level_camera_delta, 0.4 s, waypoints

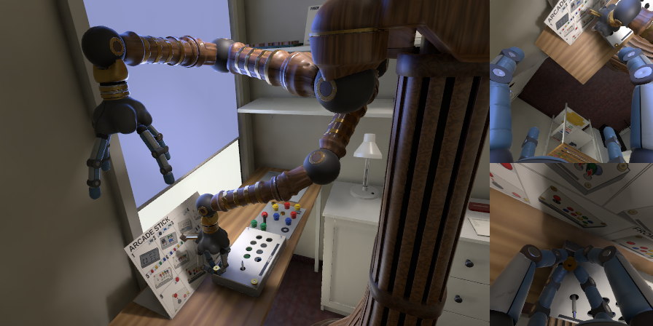R -170 802 866, 0 100 0, 73 0 68, 24, tips 0 -23 179, 21 -1 178, -1 21 178, -23 -2 179. L -291 273 635, 0 100 0, 47 0 88, 195, tips 0 110 179, 110 0 179, 0 -110 179, -110 0 179. Base. Camera 1722, -3 39 92, 100 7 0

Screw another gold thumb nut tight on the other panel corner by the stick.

R500500500500407500507t500497500i505500500m501504500r497501499 L500500500500500500500 B500500500
